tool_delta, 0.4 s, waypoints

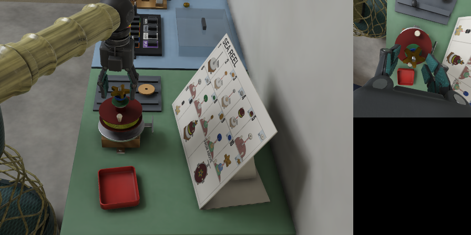R -118 700 888, -1 100 0, 100 0 -3, 64. Camera 881, 4 67 74, 100 -6 0

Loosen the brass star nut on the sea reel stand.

R504495500500500602500
